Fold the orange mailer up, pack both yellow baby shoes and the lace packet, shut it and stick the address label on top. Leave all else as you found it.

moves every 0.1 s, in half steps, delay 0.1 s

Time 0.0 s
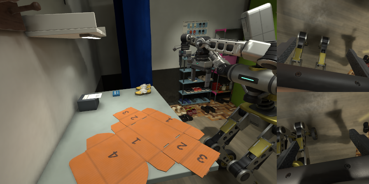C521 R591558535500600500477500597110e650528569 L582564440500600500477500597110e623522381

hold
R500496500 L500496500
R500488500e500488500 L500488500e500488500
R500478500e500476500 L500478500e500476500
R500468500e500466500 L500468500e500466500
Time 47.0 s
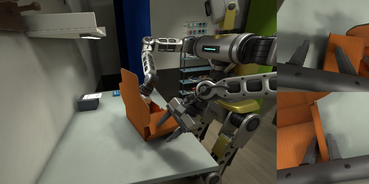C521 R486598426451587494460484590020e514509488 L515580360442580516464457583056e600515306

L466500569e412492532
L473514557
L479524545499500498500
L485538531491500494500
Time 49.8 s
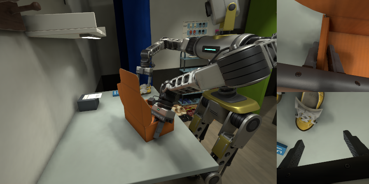C521 R504580495485599492575507434086e556513554 L509598374461587468460515590021e557518333

R509522553495546494500
R502510523498522497500
R498504507
hold
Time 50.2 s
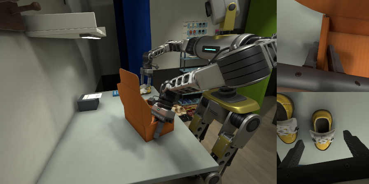C521 R507584508486599492546500411086e567518559 L509598374461587468460515590021e556518333

hold
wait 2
R493502498
R489504495
hold
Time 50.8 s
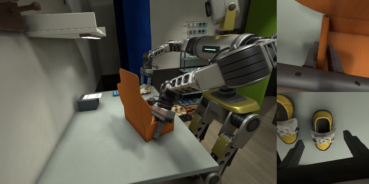C521 R507584508486599493547500412086e567518559 L509598374461587468460515590021e556518333

hold
hold
L499534498
L499524498
L499506498
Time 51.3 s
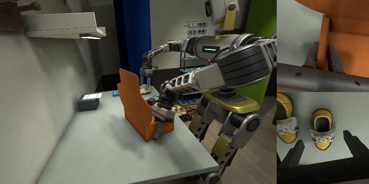C521 R507585507486599493547500412086e567518559 L509598374462587469460515590021e556518333

L498488497492502503500e493488508
L498486497487502502500
L497494500486502501500
L499514498
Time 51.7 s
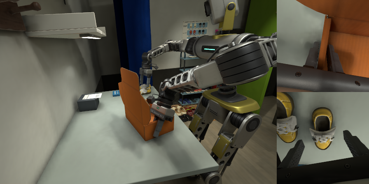C521 R506585507486599493547500412086e567517559 L509596374462586466461518590019e556516333

L500528497
L500534497
L503542498496500501500
L503548498
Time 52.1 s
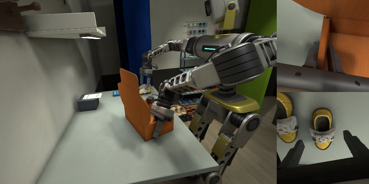C521 R506585507486599493547500412086e566517559 L509597374462585465461520590021e555517335

L504550499497500500500
hold
L503548498
hold
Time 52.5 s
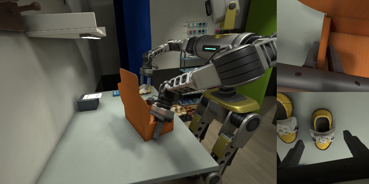C521 R507585507486599493547500412086e566517559 L509598374462586466460519590021e555518334

hold
R494518499500516500500 L501512502516502508513e518498477
R496538501500530500492 L502478506535502511500
R498558501502526499500 L515436504528498504500
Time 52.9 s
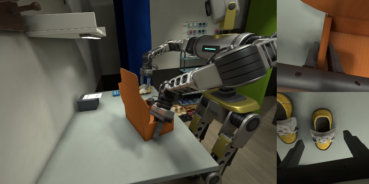C521 R506586508486599493543500409086e566518559 L509598375462588471461513591031e557517332

R501566502500514500500 L533402511515502494500
R501556502 L541398505508516487500
R500532500500500500468 L540406490505530486500e561444458
R502514499 L536422468506552491500e587460446
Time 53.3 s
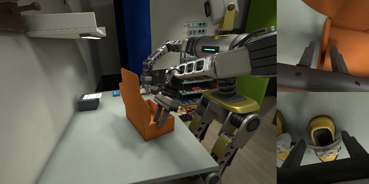C521 R506599508486599495531500405078e562518557 L515582376465593487464500593034e567509323

L530440453505570496508
L524448445503578498500
L520450443503580498500
L508452447504580502504
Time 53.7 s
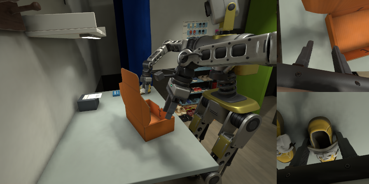C521 R506599508485599495531500405055e562518557 L522567367467594506510498599042e588504311

L488456454504582505500
L466458463505584506500
L437464472507584512500e461494511
L423470482508576514490
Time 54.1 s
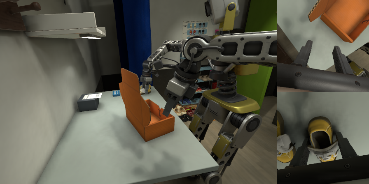C521 R506599508485599495531500405055e562518557 L520557357475593527565495576046e597507308

L434478491507558512500
L456488495504536509500
L479494495499516506500
L492498499500504503500
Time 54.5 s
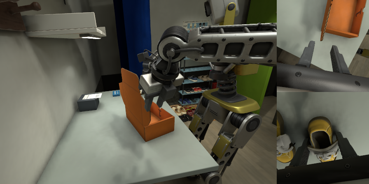C521 R506599508485599495531500405055e562518557 L507551354482589542591499541036e586506311

L498500501
hold
hold
hold
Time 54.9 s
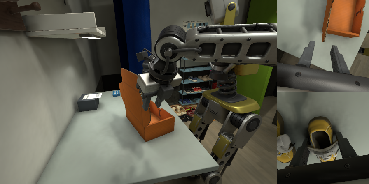C521 R506599508485599495531500405055e562518557 L506551354482589542592500540036e585506311

hold
hold
L497502500
hold
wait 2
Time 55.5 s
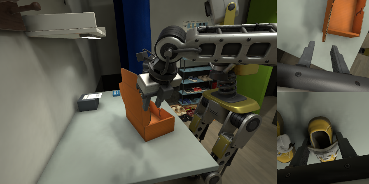C521 R506599508485599495531500405055e562518557 L506551354482589542592500540036e585506312

R502490499
R502468496
R497434482
R490414463500498500500
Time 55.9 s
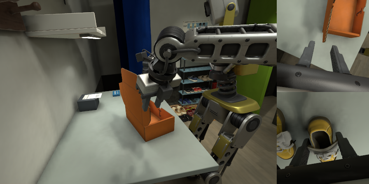C521 R506595507486599495531500405055e563518557 L506551354482589542592500540036e585506312

R475424429500496500500
R460448398500494500500
R451464382500492500500
R451472379500492500500
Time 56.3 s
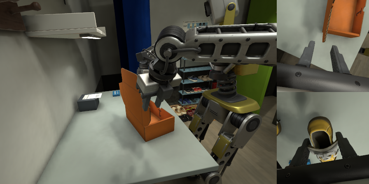C521 R500580490486599495534500406055e552513552 L506551354482589542592500540036e585506312

R452474381500494500500
R456476386498494501500
R465480409498494501500
R476486441
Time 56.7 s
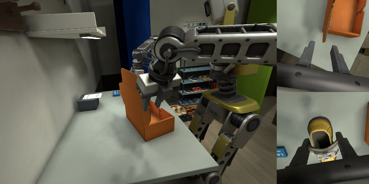C521 R490575465486599494539500408055e531507533 L506551354482589542592500540036e585506312

R487492472
R497498492 L500500500
hold
R500500500
R502500496
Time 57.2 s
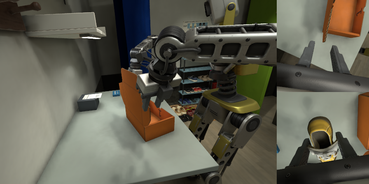C521 R487573459486599494540500408055e526506527 L506551354482589542592500540036e585506312

R511500475500498500500
R521500447
R535500412501498502500e469486434
R544500388e464484410
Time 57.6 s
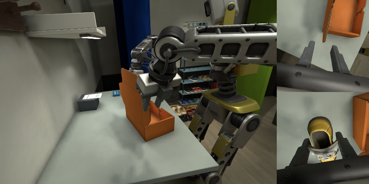C521 R490573454486599494540500408055e524505523 L506551354482589542592500540036e585506312

R551500376500498500500e466488396
R551500376
R551500376498498501500
R549500377498496501500
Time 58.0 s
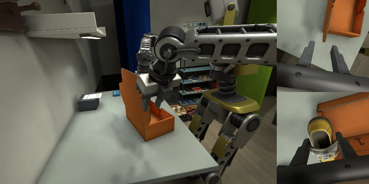C521 R500573428486599494541501409055e517503501 L506551354482589542592500540036e585506312

R546500384
R542502395
R536514414
R527532435
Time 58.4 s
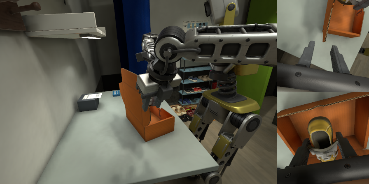C521 R509574403485599494543501410055e516504477 L506551354482589542592500540036e585506312

R511556465
R502576489e502534479
R498586501
R498582501
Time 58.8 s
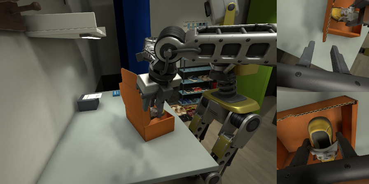C521 R513585394486599494543500410055e517510467 L506551354482589542592500540036e585506312

R500558500
R500532500500500500516
R501514502
hold
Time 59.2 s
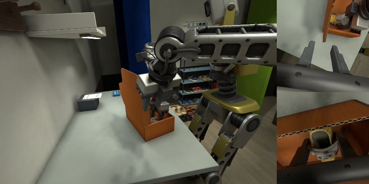C521 R513598394486599493543500410064e518517465 L506551354482589542592500540036e585506312

R500502500
hold
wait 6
R502498503
R504498502
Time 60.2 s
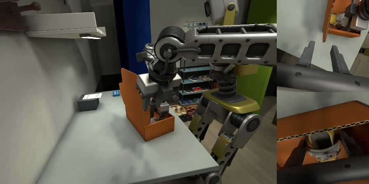C521 R513599394486599494543500410071e518518465 L506551354482589542592500540036e585506312

hold
hold
hold
R501484502
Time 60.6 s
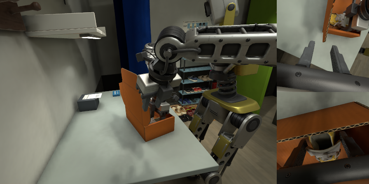C521 R513599394486599494543500410071e518518465 L506551354482589542592500540036e585506312

R501462502
R503432500
R504412505
R498408524
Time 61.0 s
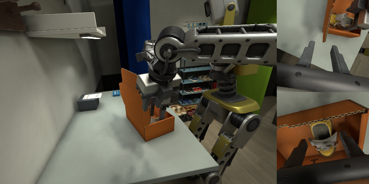C521 R514588395485599493543500410071e517513466 L506551354482589542592500540036e585506312

R493418548
R483448582
R478478608500500500500
R474494621
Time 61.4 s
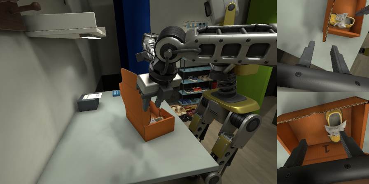C521 R512573408485599493543500410071e516503479 L506551354482589542592500540036e585506312

R474494621500500500500e510488619
R475494618e520490619
R475494618501500502507e529500618
R473496619501500502500e540504615
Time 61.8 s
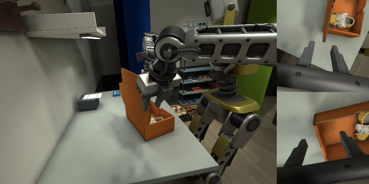C521 R506572434485599492543500410072e518501505 L506551354482589542592500540036e585506312

R473496619e549506611
R478496618500502500500e558512606
R482498620e566518600
R489504620500504500500e574524594
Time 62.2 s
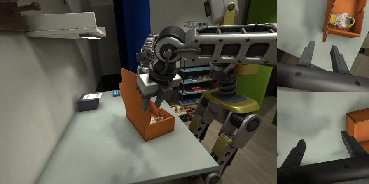C521 R501571460484598492543500409078e528503529 L506551354482589542592500540036e585506312

R496510620500508500500e580528585
R503516619502510499500
R510522619502512499500
R516526617502512499500
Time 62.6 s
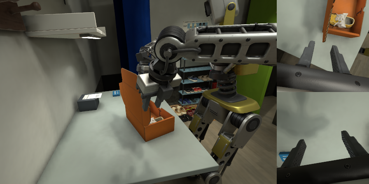C521 R501574486484598493537500407078e546509548 L506551354482589542592500540036e585506312

R518528616502512499500
R518528619502514499500
R519528617502514499500
R518526613502514499500e585534517
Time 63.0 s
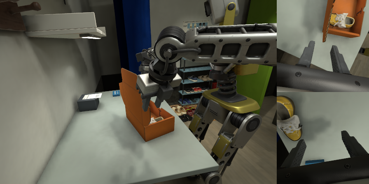C521 R505580511484599495528500404078e567517559 L506551354482589542592500540036e585506312

R516524607502512499500
R512518583502510499500
R509514556502506499500
R503506525
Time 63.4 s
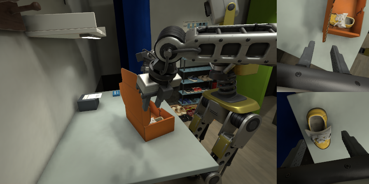C521 R509584531485599497520500402078e582523561 L506551354482589542592500540036e585506312

R500502507
hold
hold
R499522498500502500500
R500546497500504500500
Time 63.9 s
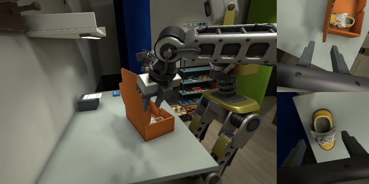C521 R509585533485599497520500402078e584523561 L506551354482589542592500540036e585506312

R500562497500504500500
R500562500
R500546500
R500526500
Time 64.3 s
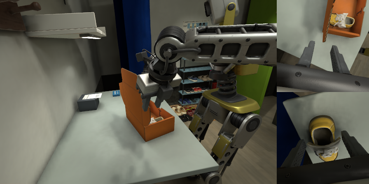C521 R509598533485599497518500402078e581522561 L506551354482589542592500540036e585506312

R500512500
hold
hold
R500498500500500500468
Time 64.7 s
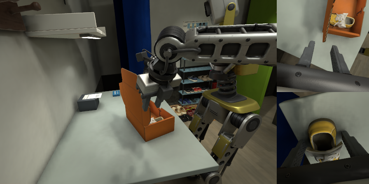C521 R509600533485599497518500402078e580522561 L506551354482589542592500540036e585506312

hold
R500500500
hold
hold
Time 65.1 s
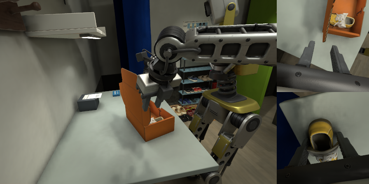C521 R509600533484599497518500402057e580522561 L506551354482589542592500540036e585506312

hold
R502484499
R501462494
R497434485
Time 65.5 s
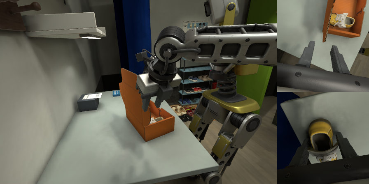C521 R509598533485599497518500402056e581522561 L506551354482589542592500540036e585506312

R494420468500498500500
R483432433500492500500
R471454400500488500500
R464472383500488500500
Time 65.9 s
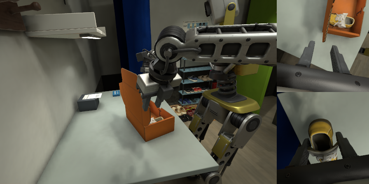C521 R506583522484599497522500402056e579521561 L506551354482589542592500540036e585506312

R466480379500488500500
R466484379500488500500
R464484380500488500500e390468442
R463484378497486500500e397466434
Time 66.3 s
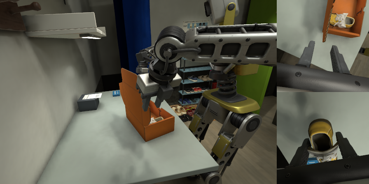C521 R499579496485599496530501405056e556515554 L506551354482589542592500540036e585506312

R463484378498486501500e404468424
R465484382500488500500e412472413
R467484388500488500500
R475486412498490501500
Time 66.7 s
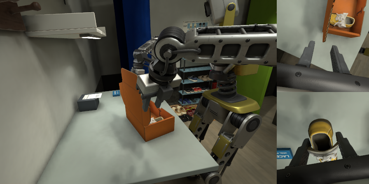C521 R491576471486599495539501408056e535508538 L506552354482589542592500540036e585506312

R485492442498494501500
R491496472
hold
hold
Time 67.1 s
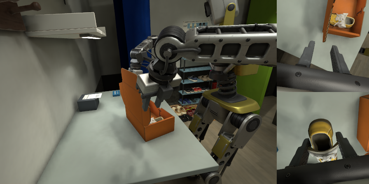C521 R487574460486599494543500410056e526506527 L506551354482589542592500540036e585506312

hold
hold
R509500478
R519500451
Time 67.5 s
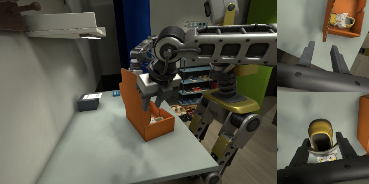C521 R488574459486599493542500409056e526506527 L506551354482589542592500540036e585506312

R532500419
R541498398500498500500
R546500387e466488406
R546500387
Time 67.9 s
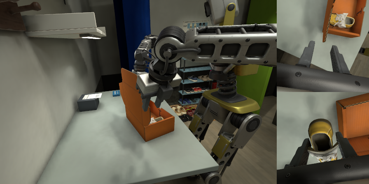C521 R495574441486599494543500410056e521505515 L506551354482589542592500540036e585506312

R541500398
R535504412
R524522435
R517544455
